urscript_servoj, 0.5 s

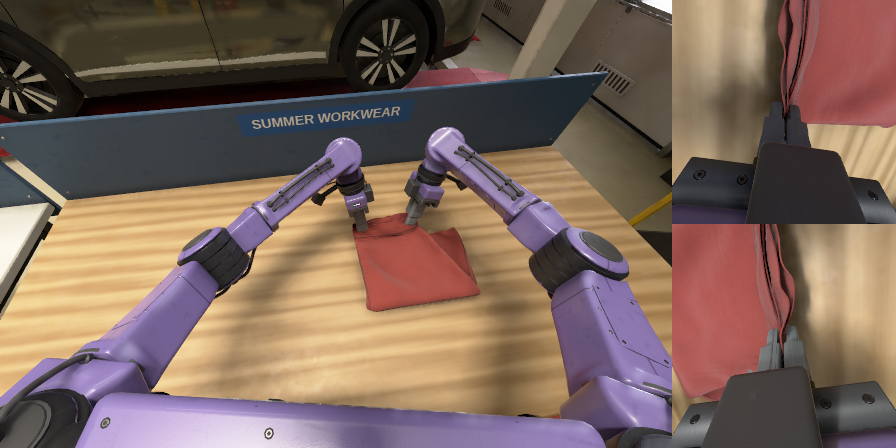R joints 71 27 106 56 -50 -118 -33, 578 -178 875, -29 20 -94, 94 23 -24, 7. L joints 62 0 122 54 -74 -115 5, 550 -44 875, -20 -26 -94, -95 -17 25, 7. Torso joints 765. Base. Head 3 54. Camera 124 4 1471, 58 3 -81, 5 -100 0
servoj([1.2447, 0.4661, 1.8421, 0.9857, -0.8654, -2.0643, -0.5827]) # right
rq_move(236) # right
servoj([1.0808, 0.0084, 2.1284, 0.9478, -1.2887, -2.0036, 0.0797]) # left
rq_move(237) # left
set_torso([0.765])
set_base([0.000, 0.000, 0.0000])
set_head([0.0505, 0.9488])

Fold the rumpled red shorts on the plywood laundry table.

servoj([1.2479, 0.4655, 1.8370, 0.9893, -0.8665, -2.0670, -0.5754]) # right
rq_move(237) # right
servoj([1.0794, 0.0115, 2.1274, 0.9558, -1.2906, -2.0015, 0.0821]) # left
rq_move(234) # left
set_base([0.000, 0.000, 0.0001])
